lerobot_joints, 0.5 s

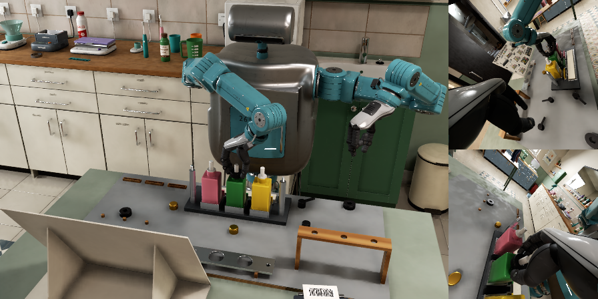R joints 125 -20 -129 47 136 -112 172, 487 0 153, 0 3 -100, -50 -87 -2, 33, tips 15 23 124, 24 71 125, 7 72 125. L joints 99 76 -58 107 106 -82 -10, 465 330 254, 0 0 -100, -71 71 0, 11, tips 15 -28 124, 15 -65 126, 6 -43 74. Torso joints 242. Base. Camera 1622 247 834, -86 -21 -46, -24 97 0
{"right_j1.pos": 124.7, "right_j2.pos": -20.4, "right_j3.pos": -128.8, "right_j4.pos": 47.1, "right_j5.pos": 136.2, "right_j6.pos": -111.7, "right_j7.pos": 171.9, "right_grip.pos": 34, "right_thumb_x.pos": 15.0, "right_thumb_y.pos": 23.5, "right_thumb_z.pos": 124.1, "right_index_x.pos": 23.8, "right_index_y.pos": 70.8, "right_index_z.pos": 124.9, "right_middle_x.pos": 6.7, "right_middle_y.pos": 71.9, "right_middle_z.pos": 125.4, "left_j1.pos": 98.8, "left_j2.pos": 75.7, "left_j3.pos": -58.4, "left_j4.pos": 107.4, "left_j5.pos": 106.0, "left_j6.pos": -82.0, "left_j7.pos": -9.8, "left_grip.pos": 11, "left_thumb_x.pos": 14.9, "left_thumb_y.pos": -28.5, "left_thumb_z.pos": 123.9, "left_index_x.pos": 15.4, "left_index_y.pos": -65.2, "left_index_z.pos": 125.8, "left_middle_x.pos": 6.2, "left_middle_y.pos": -43.4, "left_middle_z.pos": 74.1, "t1.pos": 242.0, "forward.pos": 0.0, "left.pos": 0.0, "turn_left.pos": 0.0}

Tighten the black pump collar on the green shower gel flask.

{"right_j1.pos": 120.0, "right_j2.pos": -5.6, "right_j3.pos": -103.3, "right_j4.pos": 80.6, "right_j5.pos": 93.0, "right_j6.pos": -109.5, "right_j7.pos": 145.1, "right_grip.pos": 42, "right_thumb_x.pos": 14.9, "right_thumb_y.pos": 19.7, "right_thumb_z.pos": 124.1, "right_index_x.pos": 23.8, "right_index_y.pos": 74.0, "right_index_z.pos": 124.9, "right_middle_x.pos": 6.7, "right_middle_y.pos": 74.9, "right_middle_z.pos": 125.4, "left_j1.pos": 99.3, "left_j2.pos": 75.8, "left_j3.pos": -59.0, "left_j4.pos": 107.4, "left_j5.pos": 106.1, "left_j6.pos": -81.8, "left_j7.pos": -9.9, "left_grip.pos": 11, "left_thumb_x.pos": 14.9, "left_thumb_y.pos": -28.6, "left_thumb_z.pos": 123.9, "left_index_x.pos": 15.3, "left_index_y.pos": -64.9, "left_index_z.pos": 125.7, "left_middle_x.pos": 6.2, "left_middle_y.pos": -43.5, "left_middle_z.pos": 74.2, "t1.pos": 242.1, "forward.pos": 0.0, "left.pos": 0.0, "turn_left.pos": 0.0}
